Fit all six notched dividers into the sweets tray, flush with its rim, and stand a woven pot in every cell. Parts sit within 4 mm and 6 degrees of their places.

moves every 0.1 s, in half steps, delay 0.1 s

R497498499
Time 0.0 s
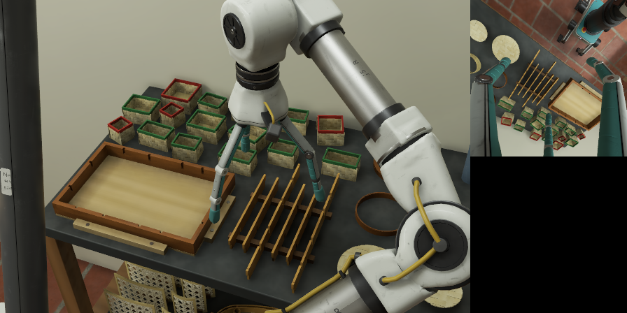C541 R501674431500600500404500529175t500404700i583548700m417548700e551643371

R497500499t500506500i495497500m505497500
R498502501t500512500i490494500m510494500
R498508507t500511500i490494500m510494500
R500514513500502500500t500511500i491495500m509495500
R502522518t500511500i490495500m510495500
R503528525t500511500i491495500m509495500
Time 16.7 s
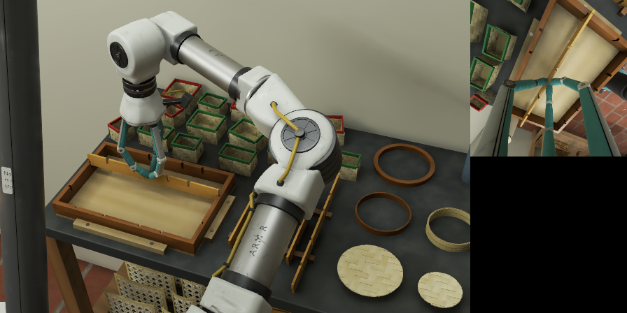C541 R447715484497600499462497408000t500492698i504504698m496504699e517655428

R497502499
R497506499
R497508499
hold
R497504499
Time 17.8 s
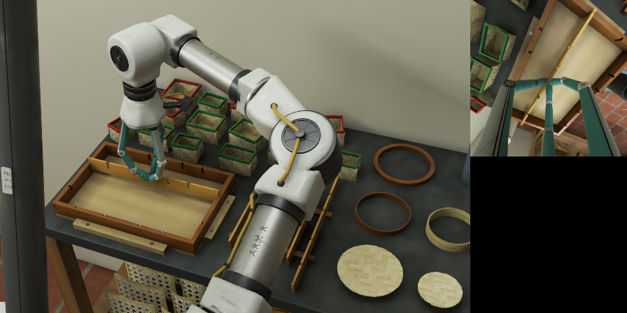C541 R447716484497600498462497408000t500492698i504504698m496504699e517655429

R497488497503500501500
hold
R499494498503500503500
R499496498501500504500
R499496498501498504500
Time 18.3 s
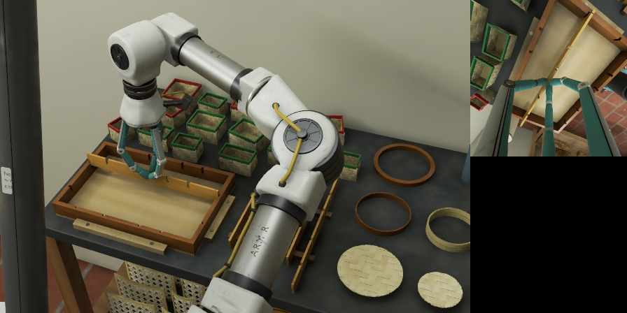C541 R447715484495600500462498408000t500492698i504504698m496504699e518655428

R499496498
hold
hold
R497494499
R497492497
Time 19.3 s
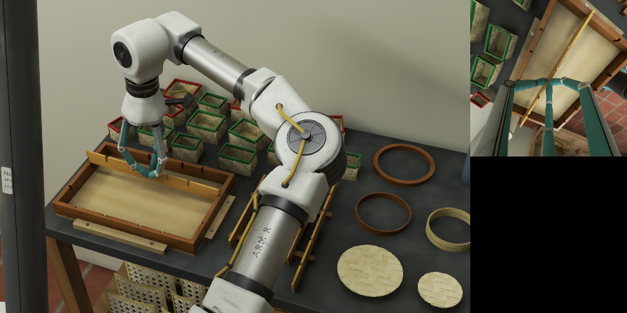C541 R447714484494600500463498407000t500492698i504504698m496504699e519655427

R497490499
R497484497
R497484497
hold
hold
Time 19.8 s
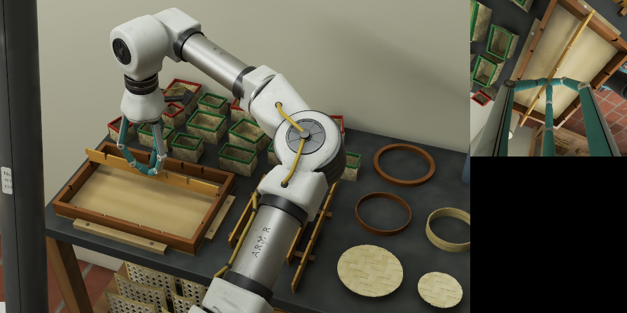C541 R447712484494600500463498407000t500492698i504504698m496504699e518654427

hold
R497508499499502496500
R497518499498502494500
hold
R497510499499500496500
R497500499
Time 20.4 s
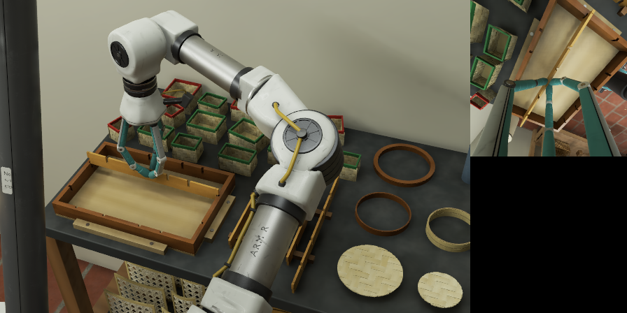C541 R447714484496600499462498408000t500492698i504504698m496504699e517655428

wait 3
R497498499
hold
hold
R497500499
R497502499
R497506499
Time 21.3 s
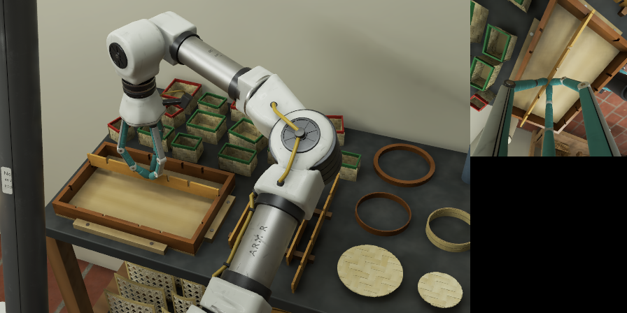C541 R447715484497600499462498407000t500492698i504504698m496504699e517655428

R497510499
R497512499
R497512499
hold
hold
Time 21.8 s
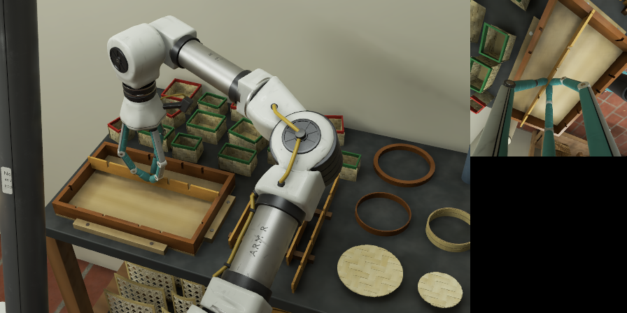C541 R447717484497600499462498407000t500492698i504504698m496504699e517656429

R497500499
hold
hold
hold
R497502499499500498500
R497506499
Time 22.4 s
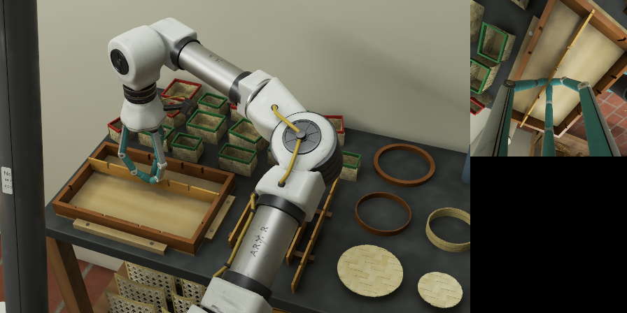C541 R447718484497600499462498407000t500492698i504504698m496504699e517656429

R497508499499500496500
R497506499499500496500
hold
hold
hold
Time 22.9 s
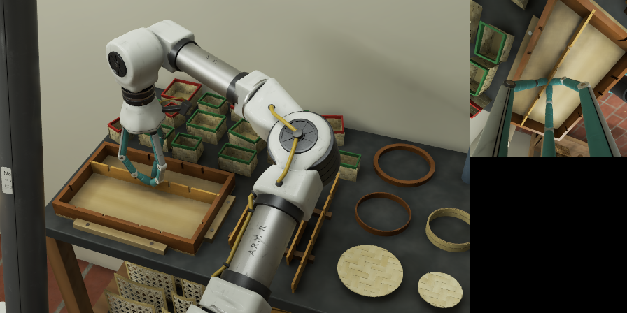C541 R447719484499600498462498407000t500492698i504504698m496504699e516656430

R497500499t500513495i483489492m517489492
Rt500505499i494496498m506496498
Rt500499500i501500500m499500500
R497494497t500499500i501500500m499500500
R497484497t500499499i501501499m499501499
R497468499t500499499i502501499m498501499
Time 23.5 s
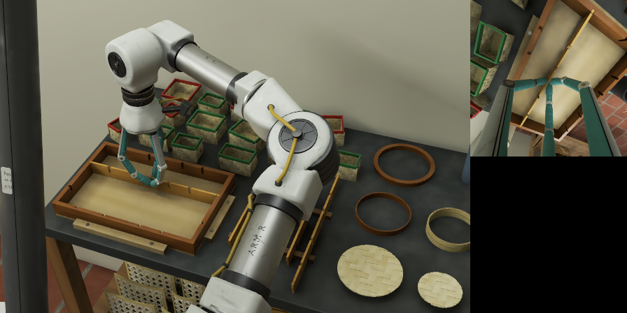C541 R447719484499600498462498407004t500489699i506505699m494505699e516656430

R501450497500498500500t500497500i502501500m498501500
R511438494500494500500m498501500
R532448484500480500500i503501501m496502501
R561464473502466499500i504501501
R594484459502448499500t500500501m497501501
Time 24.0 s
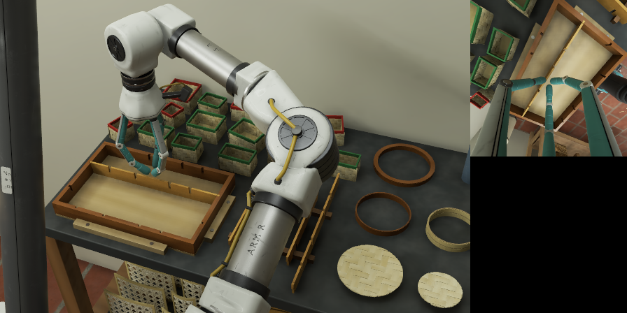C541 R450710483499600498469498405011t500487699i509506699m491507699e519653426

R620492450502434499500m498500500e599520438
R636498441500424500500
R642498439499420498500i501500500
R644500441499418498500t500499500e599532410
R644498441499418498500e591522399
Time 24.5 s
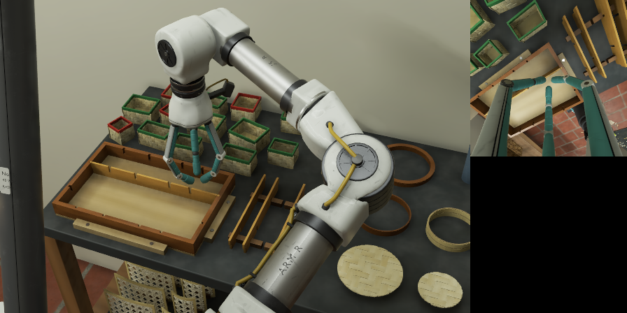C541 R477709472500600499519499402014t500487700i512507700m488507699e541659410

R644496439500418500500e585524396
R643496437500418500500e577536397
R644500439500418500500e568532390
R641506442500420500500e559532393
R626518447502428499500e550538403
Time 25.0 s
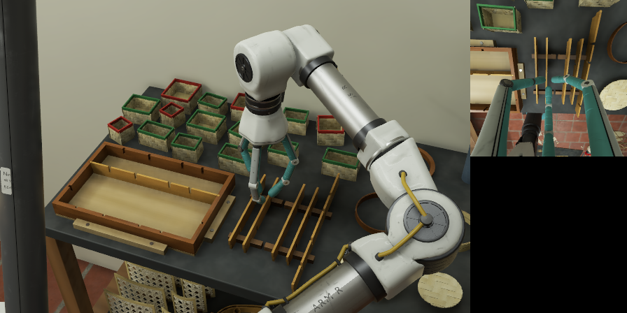C541 R509709459500600500572500431015t500486700i512507700m488507699e558664386

R603534456499440498500e540544423
R570538470499458498500
R540530481499474498500
R516516490
hold
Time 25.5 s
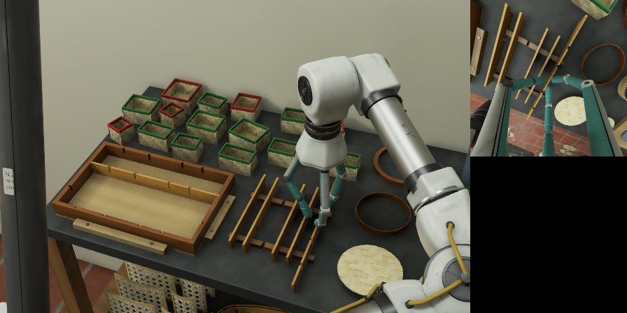C541 R528715451500600500592500461015t500486700i512507700m488507699e563671374

R497500499500498500500
hold
hold
R498510501
R498520501t500503500i497499500m502498500
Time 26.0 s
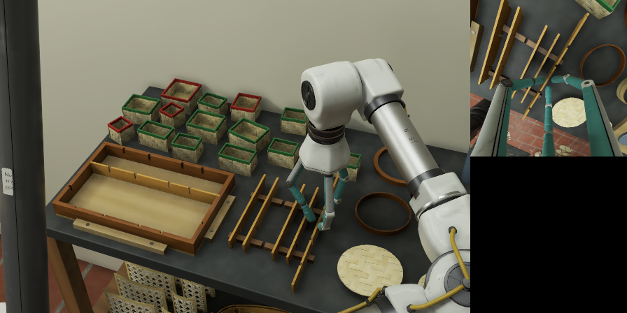C541 R528716451500600500593500462015t500486700i512507700m488507699e564671374

R497526499t500505500i495497500m504497500
R497522499t500505500
R497514499t500505500i495497500m504498500
Rt500501500i499499500m504498500
Rm504497500
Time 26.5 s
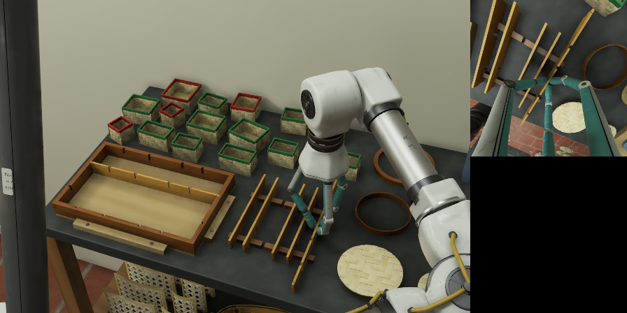C541 R528721451500600500593500462005t500490700i506505700m493505700e564673373

Rt500500499m505497499
Rt500507497i493495497m505497497
Rt500515495i484490493m513491493
Rt500521492i476486488m521486488
Rt500520492i477486488m523486488
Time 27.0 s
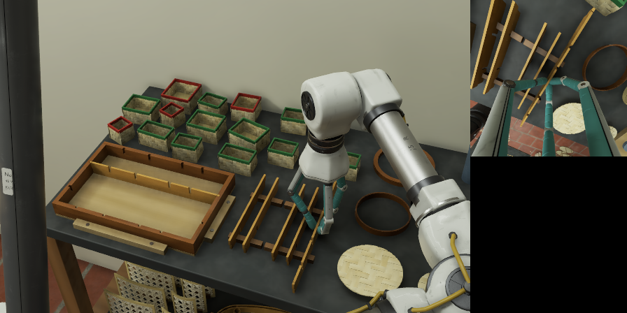C541 R528721451500600500593500462000t500492699i505504699m496504699e564673373

Ri477486488m522486488
hold
hold
R497486499
R497470499
R497444499
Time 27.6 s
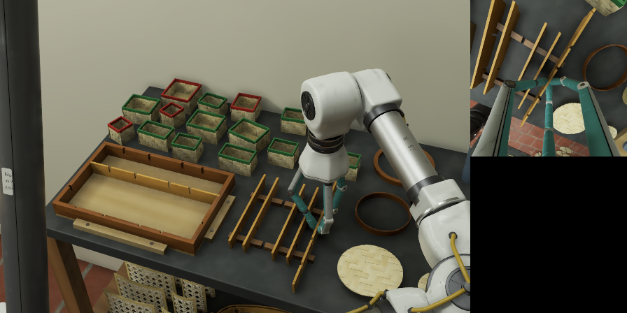C541 R528720451500600500592500462000t500492699i504504699m496504699e564673374

R495426498
R483426500499506498500e487470517
R467438504499514498500e485468523
R440462509499530498500e480468533
R411480513500544500500e476472545
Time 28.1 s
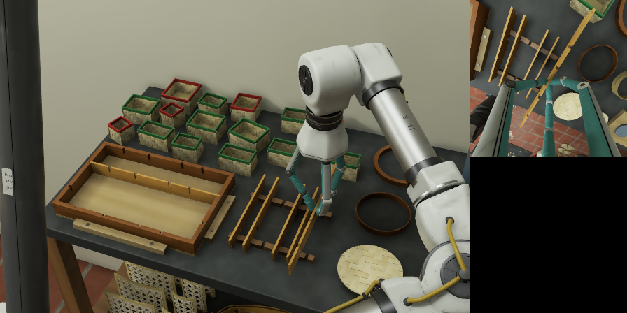C541 R525707452500600500590500457000t500492699i504504699m496504699e561666378

R383494517500558500500e471472555
R363496521498566501500e461464568
R353496522499572503500e454462572
R348498522499576503500e445458576
R350498521501576502500e440458573
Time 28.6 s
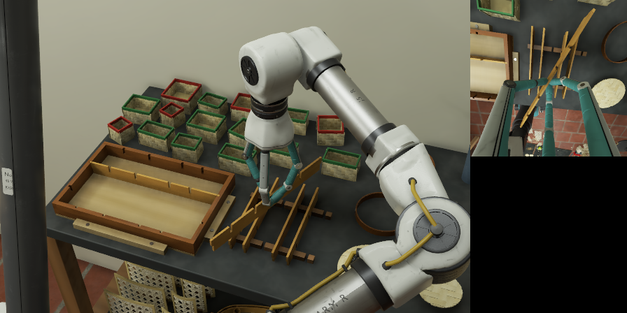C541 R499706456500600499563499422000t500492699i504504699m496504699e552657393

R350498521501576502500e431454572
R350496521501576502500
R350498521501576502500
R350498521501576502500
R353500522501576502500e406458562
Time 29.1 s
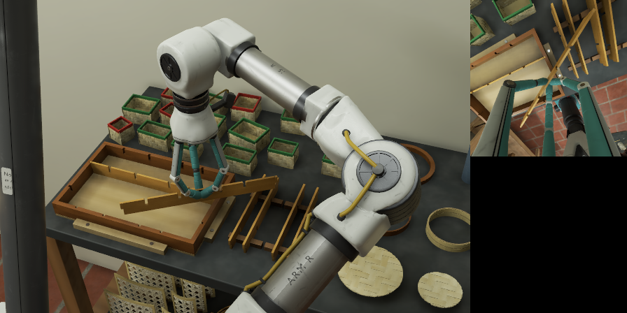C541 R467706461499600499511500401000t500492699i504504699m496504699e534646409

R365508520501570502500e409462553
R382518516501560502500
R415522512501544502500
R443518508501530502500
R472508504
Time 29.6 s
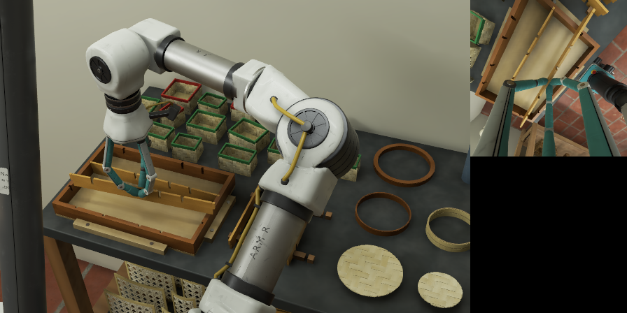C541 R441709466499600500466499406000t500492699i504504699m496504699e517640418

hold
hold
hold
R497504499
R496510500
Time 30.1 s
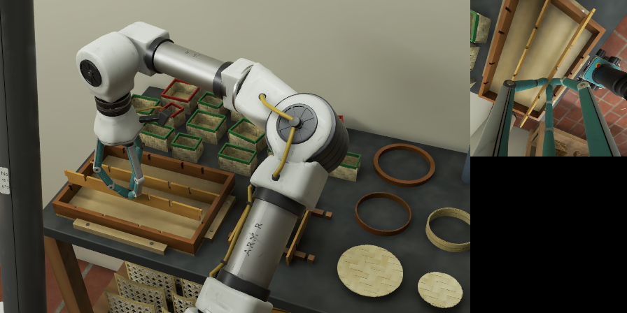C541 R439710466498600500462500407000t500492699i504504699m496504699e516640419

R496512500
R496512500
R497510499
R499508498
R499508498
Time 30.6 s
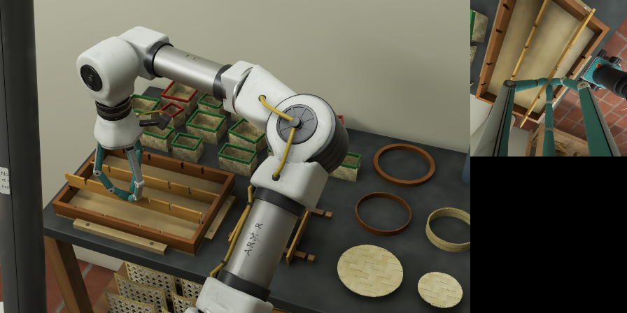C541 R439713466498600500462499407000t500492699i504504699m496504699e516641420

R497508499
R497508499
R497506499499500498500
hold
hold
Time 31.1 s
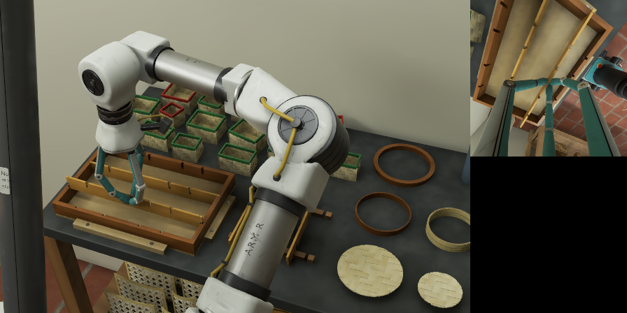C541 R439715466498600500462499407000t500492699i504504699m496504699e516642420

hold
R497498497
R497500497
R497504497
R497510499
R497514499
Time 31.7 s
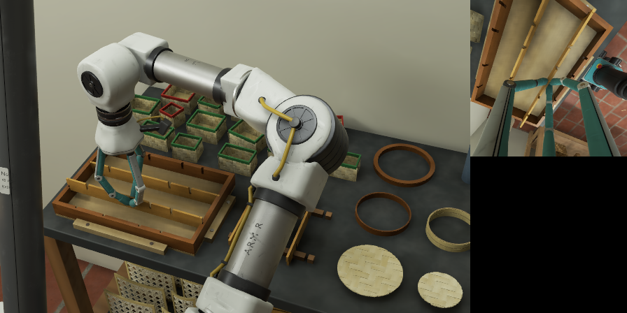C541 R439716466499600500462499407000t500492699i504504699m496504699e516642420

R497514499
hold
hold
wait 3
R497494499
R497492499499500498500
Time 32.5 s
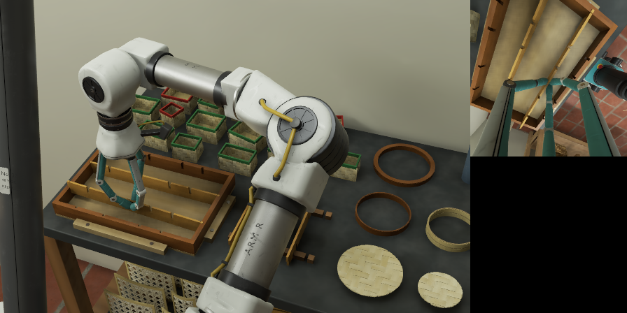C541 R439718466499600500462499407000t500492699i504504699m496504699e517643421

R497492499
R497492499499500496500
R497494499
hold
hold
